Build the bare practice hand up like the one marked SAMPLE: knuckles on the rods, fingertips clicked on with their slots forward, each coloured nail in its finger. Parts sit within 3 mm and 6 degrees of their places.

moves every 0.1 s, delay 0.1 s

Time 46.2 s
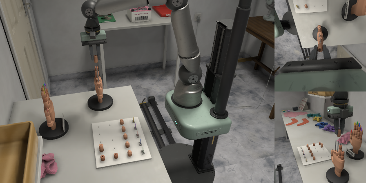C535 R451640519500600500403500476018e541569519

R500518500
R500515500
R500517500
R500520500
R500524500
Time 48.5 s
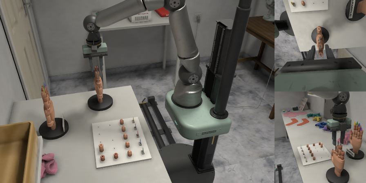C535 R452647515500600500403500476034e540569518

R512484458
R513500452
R514510452500501499500
R513516453
R513520453
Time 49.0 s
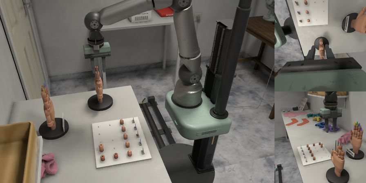C535 R459647490500600501403500477034e544568514

R513522454
R512524456
R512526457499501500500
R512527458
R512528458e486507488
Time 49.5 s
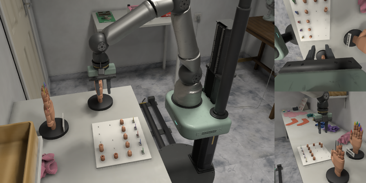C535 R466661465500600500403500478034e540570507

R511529459
R511530460
R511531460500501500500
R511532461
R511533462
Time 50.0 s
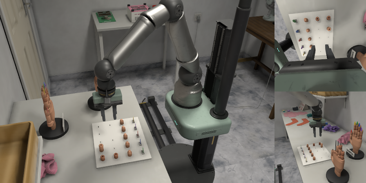C535 R472676445501600500402501479034e531576496

R510533464
R509533466
R507528474
R505520483
R502510492
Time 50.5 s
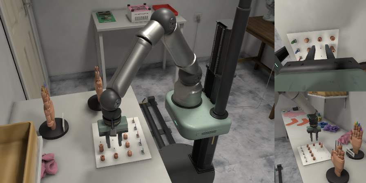C535 R477693427500600500402500479034e524584484

R501503497
hold
hold
R500509500
R500519500
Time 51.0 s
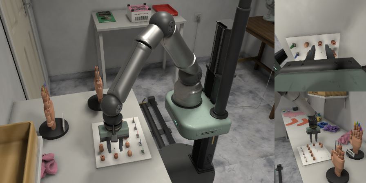C535 R478698426500600500402500479034e523585483

R500521500
R500517500
R500510500
hold
hold
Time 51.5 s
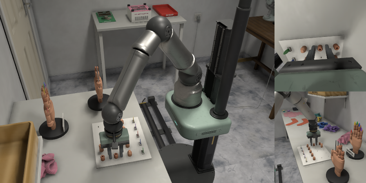C535 R478704426500600500402500479034e521588480

R500500500500501500466
hold
hold
hold
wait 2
R500488500
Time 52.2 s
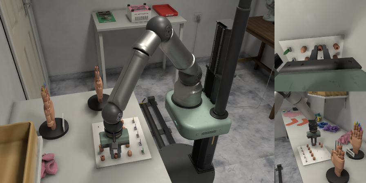C535 R478704426500600500402501479017e521588480

R500476501
R499464506500499500500
R497457511
R495455519
R492458525
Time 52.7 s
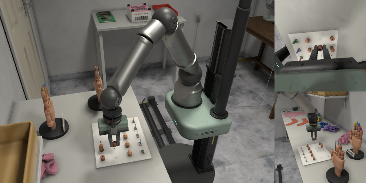C535 R476682432500600500402500478017e528580489

R491462532
R490465535500499500500
R489468538
R489471540
R488474541
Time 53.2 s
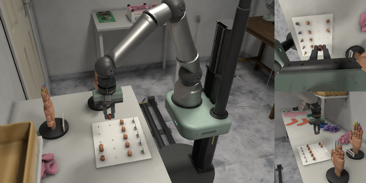C535 R470663453500600499403500478017e537572502

R488475542
R488477544
R488479545501499500500
R487481545
R486482545
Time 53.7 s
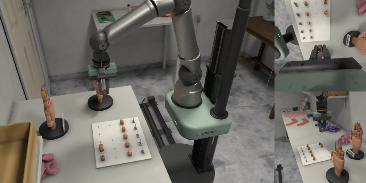C535 R464652475500600500403500477017e543569511

R486483546
R487485547500500500500
R487487547500499500500
R486489548
R486492547
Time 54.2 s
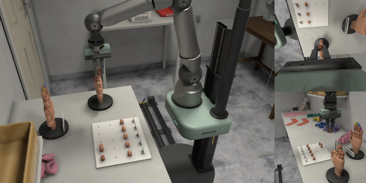C535 R456644501500600500403500476017e543569516

R488494545
R490497537
R492499526
R496500512
R499500503
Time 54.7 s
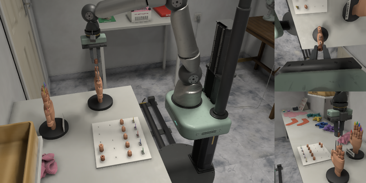C535 R451643519500600500403500476017e540569519

hold
hold
R500506500500499500504
R500513501
R500515501
R501513500
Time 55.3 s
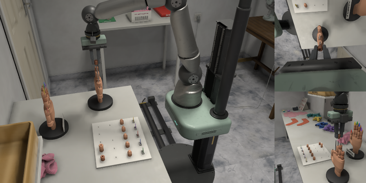C535 R451646519500600500403501475017e539570519

R500513500
R500514500
R500516500
R500516500
R500509500
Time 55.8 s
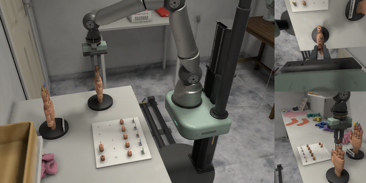C535 R451655519500600500403500475017e537570518

hold
R500500500
hold
R500500500500501500517
hold
hold
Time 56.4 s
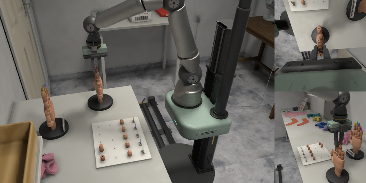C535 R451656519500600500403500476033e537570518

hold
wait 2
R500487500
R500475496
R503480479
R505493461
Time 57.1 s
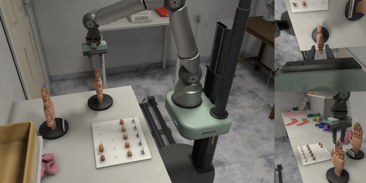C535 R452649515500600500403500476034e539570518

R505504452
R506512451
R506518451500501500500
R506520453
R505522454e489504491
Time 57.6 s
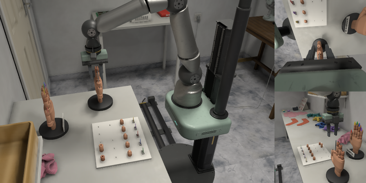C535 R455654491500600500403500477034e538571512

R505522454
R506524455
R506525454
R505526455499501500500
R505527456
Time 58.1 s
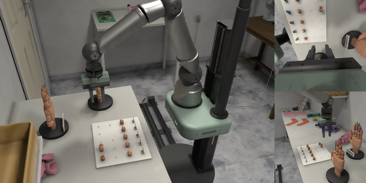C535 R458668465500600500403500477034e530574504

R505528457
R505529458
R505532461500501500500
R504532464
R503527473
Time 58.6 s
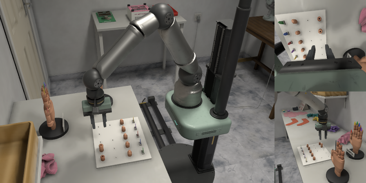C535 R461684442501600500402501479034e521583490

R502520483
R501510492
R500503497
hold
R500500500
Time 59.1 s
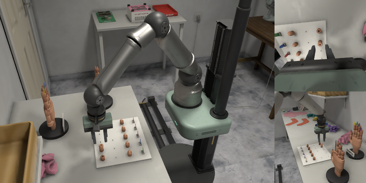C535 R462692435500600500402500479034e519586486

R500502501
R500510500
R501520500
R501523500
R500520500
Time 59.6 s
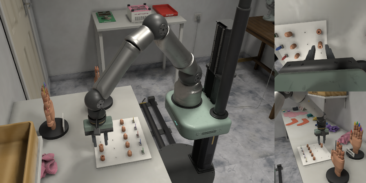C535 R462700435501600500402500479034e517588485

R499511500
R500503500
hold
R500500500500500500466
R500500500
hold
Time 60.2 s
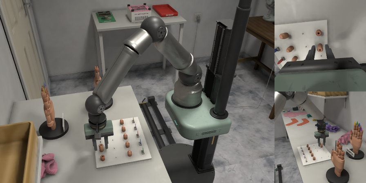C535 R462702435500600500402500479018e516589484

hold
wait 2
R500488500
R500475501
R500462506
R498455512
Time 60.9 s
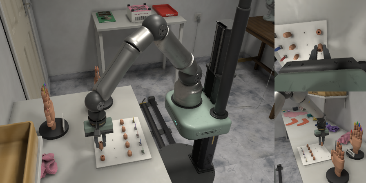C535 R462691436500600500402500479018e520585487

R497455523
R496460532500499500500
R496465538
R496469542
R495473544
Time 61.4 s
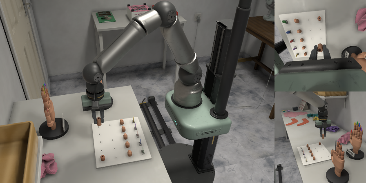C535 R460671452500600499402500478018e529576500

R494475546
R494478548501499500500
R495479548
R495479548
R494480548
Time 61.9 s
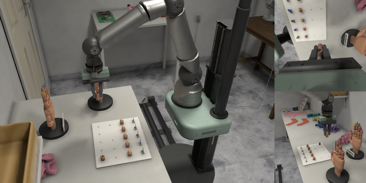C535 R456657481500600500403500477018e537571510

R494480548500499500500
R494479547
R495477546
R495477544
R496481535
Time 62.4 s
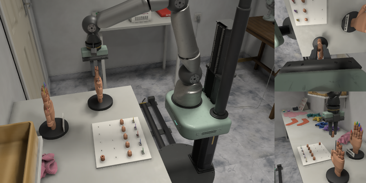C535 R453645506500600500403500476018e541569517

R497486524
R498492511
R500498504
hold
hold
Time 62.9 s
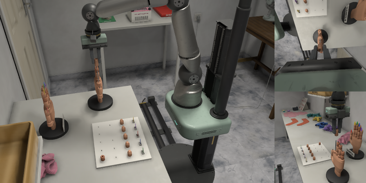C535 R452641513500600500403500476018e542569518

R500508499500499500504
R500516499
R500518500500500500500
R501515500
R501517500
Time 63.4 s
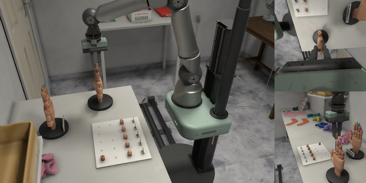C535 R452647513500600500403500475018e541569518

R500520500
R500524500
R500526500
R500525500
R500521500
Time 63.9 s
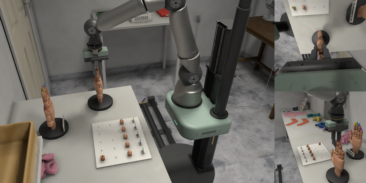C535 R453661513500600500403500475018e537570517

R500511500
R500503500
R500500500
hold
R500500500500500500516
hold
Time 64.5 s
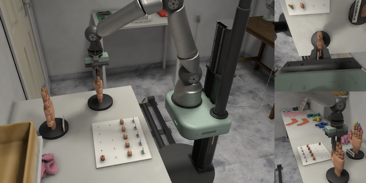C535 R453664513500600500403500475018e536571517

hold
hold
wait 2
R500487500
R500473498
R502465487
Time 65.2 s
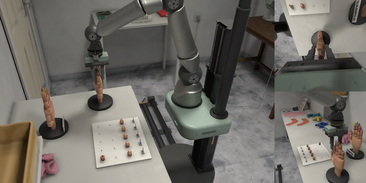C535 R453658513500600500403500476034e538570517

R503466474
R504479462500501500500
R505496453
R506509449
R506514451
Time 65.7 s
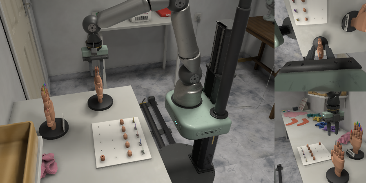C535 R455650494500600500403500477034e540570513

R506518452e490504491
R506522452500501500500
R506523454
R506524454
R506526455
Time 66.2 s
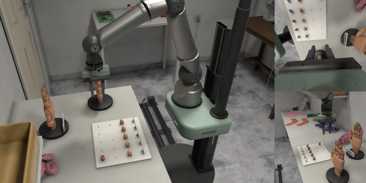C535 R459662465500600501403500477034e533573506

R505527456
R505528457
R505529457499501500500
R505530458
R505532460
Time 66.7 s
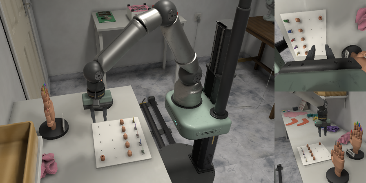C535 R462678440500600500402500478034e524580493

R505533462
R504532464
R503527473500501500500
R502521482
R501511491
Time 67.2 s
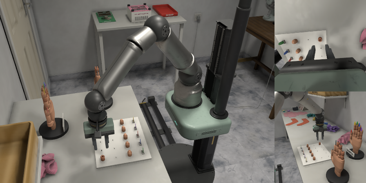C535 R464694424500600500402500479034e518590480

hold
hold
hold
R500509500
R501519500
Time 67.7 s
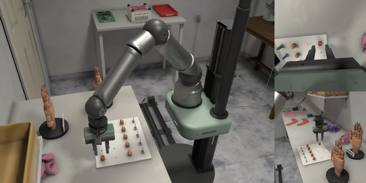C535 R464696423500600500402500479034e517591479

R501521500
R500517500
R500510500
R500504500
hold
